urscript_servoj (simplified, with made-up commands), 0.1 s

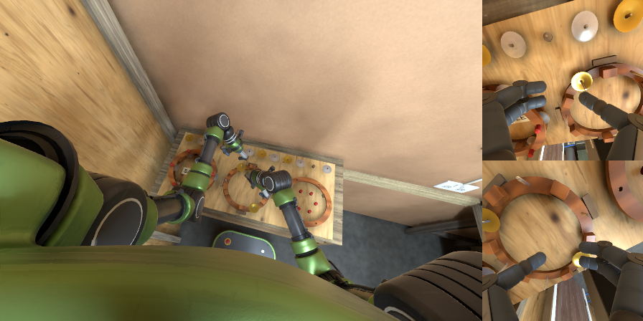R joints -33 -11 106 20 -61 147, 377 10 95, 0 0 -100, -49 -87 0, 44, tips 0 -31 130, 12 30 131, -12 29 130. L joints 0 11 82 39 -104 78, 513 154 95, 0 0 -100, -31 -95 0, 44, tips 0 31 129, 12 -30 130, -12 -30 131. Torso joints 816. Base. Camera 93 15 941, 43 11 -90, 24 -97 0
right: servoj([-0.5715, -0.1869, 1.8555, 0.3575, -1.0625, 2.5737])
right: rq_move(166)
right: set_thumb([0.000, -0.031, 0.130])
right: set_index([0.012, 0.030, 0.131])
right: set_middle([-0.012, 0.029, 0.130])
left: servoj([0.0037, 0.1928, 1.4349, 0.6852, -1.8125, 1.3600])
left: rq_move(167)
left: set_thumb([0.000, 0.031, 0.129])
left: set_index([0.012, -0.030, 0.130])
left: set_middle([-0.012, -0.030, 0.131])
set_torso([0.816])
set_base([0.000, 0.000, 0.0000])

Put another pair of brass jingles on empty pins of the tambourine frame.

right: servoj([-0.4715, -0.0143, 1.6851, 0.4444, -1.1249, 2.4177])
left: servoj([0.1170, 0.2493, 1.3615, 0.6821, -1.7625, 1.3992])
left: set_thumb([0.000, 0.030, 0.129])
left: set_index([0.012, -0.029, 0.130])
